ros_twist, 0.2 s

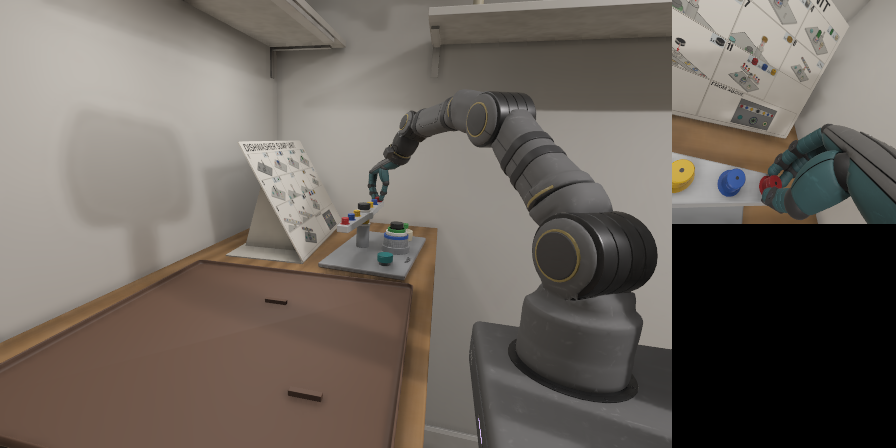R 412 -500 123, 1 0 -100, 78 -63 0, 10, tips 13 27 104, 20 50 106, 5 49 106. Base. Camera 248 519 283, 26 -94 -23, -96 -27 3

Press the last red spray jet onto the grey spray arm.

twist: {linear: {x: 0.000, y: 0.000, z: 0.000}, angular: {x: 0.00, y: 0.00, z: 0.00}}
gripper: {position: 0.000}
thumb: {thumb_x: 0.000, thumb_y: 0.000, thumb_z: 0.000}
index: {index_x: 0.000, index_y: 0.000, index_z: 0.000}
middle: {middle_x: 0.000, middle_y: 0.000, middle_z: 0.000}
cmd_vel: {linear: {x: 0.000, y: 0.000}, angular: {z: 0.00}}
